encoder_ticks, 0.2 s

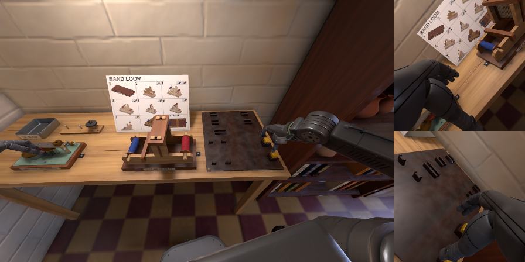R joints 106 104 -111 133 60 -59 40, 391 -389 118, 0 0 -100, 100 -6 0, 68, tips 12 -1 105, 19 79 106, 5 79 105, -8 34 56, -17 33 50. L joints 132 99 -110 122 96 -74 0, 401 380 237, 0 0 -100, -91 42 0, 81, tips 13 10 103, 18 -89 104, 3 -90 105, -11 -90 102, -24 -88 86. Torso joints 698. Base. Head -14 46. Camera 129 -20 541, 67 -17 -72, -25 -97 0
3252,3232,783,3562,2734,1381,2506,68,12,-1,105,19,79,106,5,79,105,-8,34,56,-17,33,50,3547,3179,791,3431,3141,1204,2044,81,13,10,103,18,-89,104,3,-90,105,-11,-90,102,-24,-88,86,698,0,0,2048,1886,2569

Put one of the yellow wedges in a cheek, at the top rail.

3231,3293,755,3519,2687,1419,2510,68,13,-1,105,19,80,106,4,80,105,-8,34,56,-17,33,50,3547,3178,791,3430,3140,1204,2044,81,13,10,103,18,-89,104,3,-90,105,-11,-90,102,-24,-88,86,698,0,0,2048,1886,2569
